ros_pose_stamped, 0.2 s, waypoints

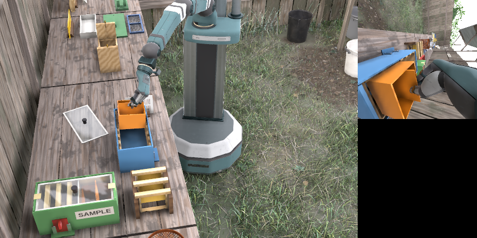R 868 -237 192, 30 -59 -75, 90 44 1, 0, tips 15 38 125, 21 54 126, 5 52 125. Base. Camera 2241 150 1222, -78 -11 -62, -13 99 -1
pose: {position: {x: 0.8680, y: -0.2367, z: 0.1915}, orientation: {x: 0.499, y: 0.791, z: -0.182, w: 0.302}}
gripper: {position: 0.0000}
thumb: {thumb_x: 0.0150, thumb_y: 0.0381, thumb_z: 0.1248}
index: {index_x: 0.0206, index_y: 0.0535, index_z: 0.1258}
middle: {middle_x: 0.0046, middle_y: 0.0522, middle_z: 0.1250}
base: {forward: 0.0000, left: 0.0000, turn_left: 0.000}

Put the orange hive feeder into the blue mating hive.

pose: {position: {x: 0.8678, y: -0.2364, z: 0.1926}, orientation: {x: 0.500, y: 0.790, z: -0.184, w: 0.303}}
gripper: {position: 0.0003}
thumb: {thumb_x: 0.0146, thumb_y: 0.0470, thumb_z: 0.1219}
index: {index_x: 0.0203, index_y: 0.0491, index_z: 0.1243}
middle: {middle_x: 0.0047, middle_y: 0.0486, middle_z: 0.1233}
